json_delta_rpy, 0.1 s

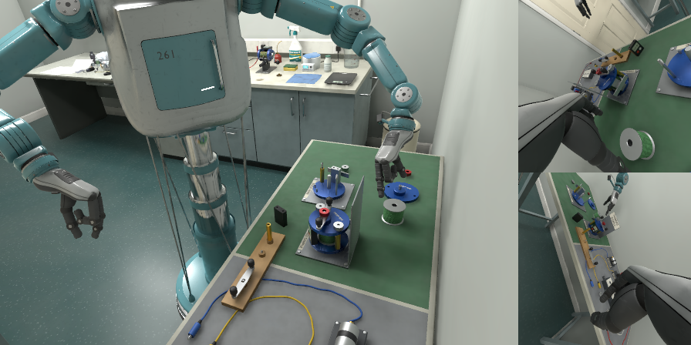R 459 -303 210, 31 -14 -94, 42 91 0, 12, tips 15 28 124, 15 65 126, 7 44 74. L 488 431 118, 26 11 -96, -41 91 0, 71, tips 15 12 123, 15 -105 124, 7 -44 74. Base. Camera 1092 -105 656, -81 24 -53, 33 94 -9

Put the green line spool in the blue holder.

{"left": {"position": {"x": 2.7, "y": 1.6, "z": -3.4}, "rotation": {"roll": 0.3, "pitch": -0.8, "yaw": 3.6}}}
